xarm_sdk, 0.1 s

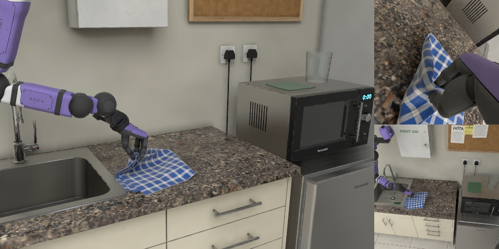R 286 -1 973, 0 -3 -100, 98 21 -1, 0, tips 16 44 119, 21 59 122, 5 58 124, -12 50 120, -28 52 106. Base. Camera -176 -1163 1451, 48 83 -28, 87 -50 1
arm.set_servo_cartesian([286.2, -0.7, 972.9, -179.4, 1.8, 102.4])
arm.set_gripper_position(0)
arm.move_thumb(16.2, 44.2, 119.0)
arm.move_index(21.0, 58.6, 122.0)
arm.move_middle(4.8, 57.8, 123.8)
arm.move_ring(-12.1, 50.1, 119.6)
arm.move_little(-27.6, 52.2, 106.5)
base.move(0.0, 0.0, 0.0)

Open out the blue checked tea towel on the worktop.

arm.set_servo_cartesian([298.6, -20.9, 984.9, -180.0, 5.7, 110.8])
arm.move_thumb(21.7, 76.9, 97.5)
arm.move_index(19.5, 31.4, 110.0)
arm.move_middle(5.3, 43.6, 116.5)
arm.move_ring(-13.0, 50.4, 119.3)
arm.move_little(-27.5, 52.9, 106.7)
base.move(0.1, 0.0, 0.0)
